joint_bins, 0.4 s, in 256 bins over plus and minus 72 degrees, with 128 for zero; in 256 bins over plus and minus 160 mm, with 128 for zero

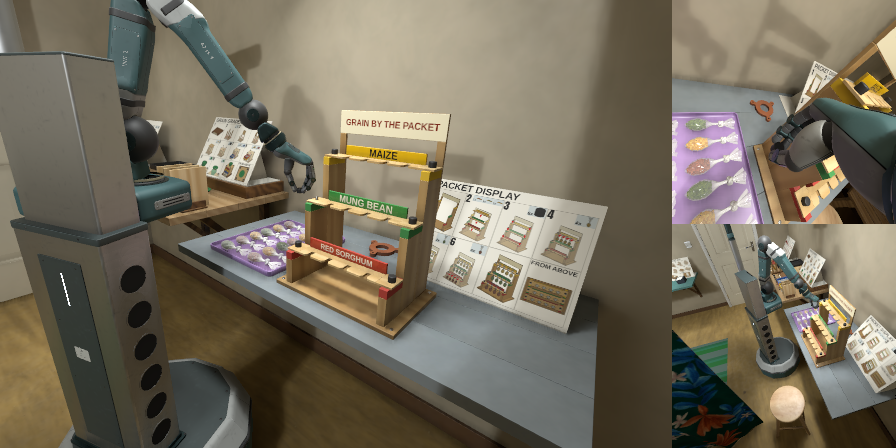R joints 58 4 141 -4 11, 300 -347 229, 12 2 -99, 39 -92 3, 9, tips 16 33 124, 24 56 125, 7 58 125. Torso joints 599. Base. Camera -558 -755 446, 89 30 -33, 33 -94 4

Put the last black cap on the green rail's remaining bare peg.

127 129 127 128 129 0 129 128 127 128 128 128 128 128 128 128 82 128 128
